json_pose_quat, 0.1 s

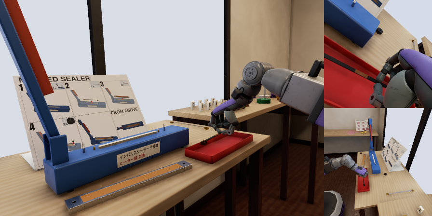R 655 -65 42, 0 0 -100, 100 -5 0, 0, tips 17 38 104, 20 55 104, 7 34 78, -8 30 71, -17 31 63. Base. Camera 275 528 236, 75 -65 -13, -66 -75 -4
{"arm": {"position": [0.655, -0.065, 0.042], "rotation": [0.000, 0.724, 0.689, -0.002], "gripper": 0.000, "thumb": [0.017, 0.038, 0.104], "index": [0.020, 0.055, 0.104], "middle": [0.007, 0.034, 0.078], "ring": [-0.008, 0.030, 0.071], "little": [-0.017, 0.031, 0.063]}, "base": [0.000, 0.000, 0.000]}

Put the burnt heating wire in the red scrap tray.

{"arm": {"position": [0.656, -0.063, 0.042], "thumb": [0.018, 0.041, 0.102], "index": [0.020, 0.053, 0.102], "middle": [0.007, 0.034, 0.077], "ring": [-0.009, 0.030, 0.069], "little": [-0.017, 0.031, 0.064]}}
